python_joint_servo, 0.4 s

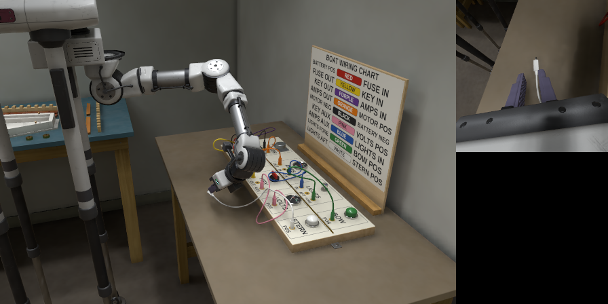R joints 12 97 116 88 -120 -104 -28, 521 -288 52, -28 65 -71, 91 40 0, 23. Torso joints 654. Base. Camera 234 -1336 700, 27 86 -43, 95 -30 -1
arm.servo_j([0.203, 1.691, 2.028, 1.539, -2.091, -1.815, -0.486])
arm.gripper.move(0.023)
torso.move(0.654)
base.move(0.000, 0.000, 0.000)

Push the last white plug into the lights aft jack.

arm.servo_j([0.191, 1.680, 2.044, 1.577, -2.060, -1.814, -0.465])
